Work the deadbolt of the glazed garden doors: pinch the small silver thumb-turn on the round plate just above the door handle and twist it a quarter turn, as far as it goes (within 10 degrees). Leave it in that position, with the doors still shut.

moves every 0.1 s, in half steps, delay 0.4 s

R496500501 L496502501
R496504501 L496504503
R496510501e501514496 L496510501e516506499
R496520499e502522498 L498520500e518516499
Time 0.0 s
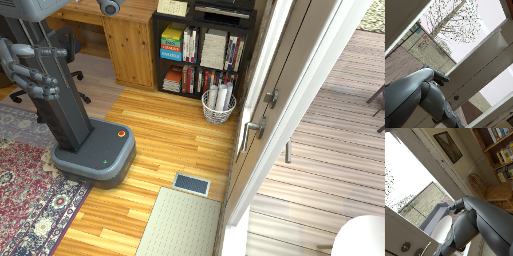C548 R427581366596524516515508401096t517487622i529606624m506607625r482607621e367486383 L500567520498507400400502503096t517513622i529394623m506393625r482393621e402620557

R496530499e502532500 L498528500e518526499
R496538501e502540498 L498536502e518534499
R496546501e503548491 L496544503e514538500
R496552501e503554483 L496552501e510540498
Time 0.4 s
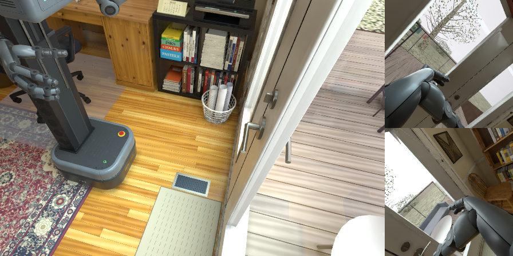C548 R427583366596524516515508401096t517487622i529606624m506607625r482607621e367488383 L500570520498507400400502503096t517513622i529394623m506393625r482393621e401622557

R496550501e501552486 L496550501e511540496
R496546501e501548492 L498546500e514538498
R496542501e501546496 L498544500e514538500
R496538501e502540500 L496540501e516536499
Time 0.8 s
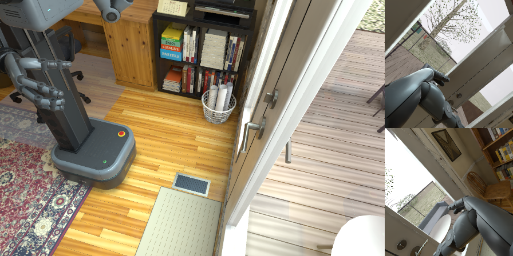C548 R427593366596524516515508401096t517487622i529606624m506607625r482607621e367498382 L500579520498507400400502502096t517513622i529394623m506393625r482393621e401631557

R496540501e502542498 L496540503e516536499
R496540501e502542498 L496538503e516536499
R496542501e501544496 L498540500e514536500
R496540501e502542498 L498540500e514536500
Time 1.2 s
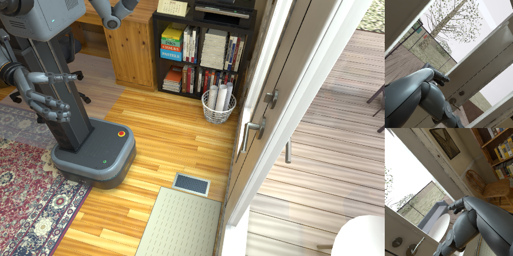C548 R427602366596524516515508401096t517487622i529606624m506607625r482607621e367507381 L500589520498507400400502503096t517513622i529394623m506393625r482393621e401640556

R496538501e502540500 L496540501e514536500
R496540501e502542498 L496540501e514536500
R496540501e502544498 L498540500e514536500
R496542499e501544496 L498542500e514536500
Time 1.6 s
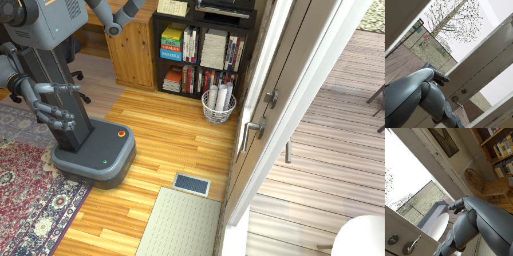C548 R427610366596524516515508401096t517487622i529606624m506607625r482607621e367514381 L500596520498507400400502502096t517513622i529394623m506393625r482393621e401646556

R496540499e502542498 L496540501e514536500
R498540500e502542498 L496540501e514536500
R496540501e502542498 L498540502e514536500
R496540501e502542498 L498540502e516536499
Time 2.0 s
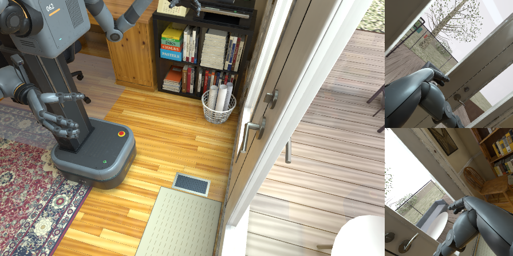C548 R427619366596524516515508401096t517487622i529606624m506607625r482607621e367523381 L500605520498507400400502502096t517513622i529394623m506393625r482393621e401655556

R496542501e502544498 L496540501e514538500
R498542500e502544498 L496540501e514538500
R496540501e502542498 L498540500e514538500
R496540501e502542498 L498540500e514536500
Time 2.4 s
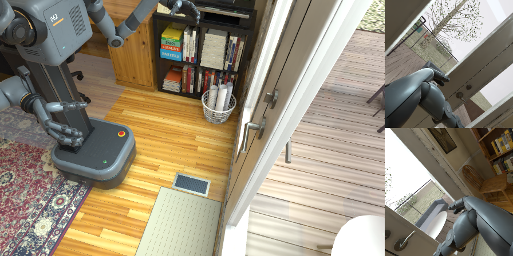C548 R427629366596524516515508401096t517487622i529606624m506607625r482607621e367534381 L500615520498507400400502503096t517513622i529394623m506393625r482393621e401666556

R496540501e502542500 L498540500e514536500
R498534498e501536506 L498534500e516536501
R498524500e500526512 L496524501e518530501
R496514501e501518506 L496514503e516518501
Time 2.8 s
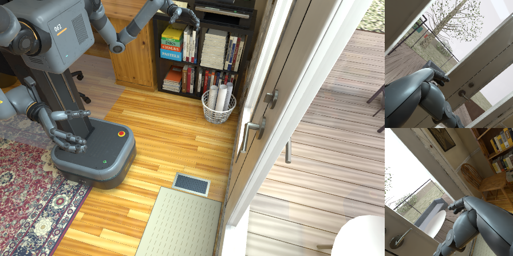C548 R427638366596524516515508401096t517487622i529606624m506607625r482607621e367543381 L500624520498507400400502502096t517513622i529394623m506393625r482393621e401675556

R496506501
hold
hold
L498504500
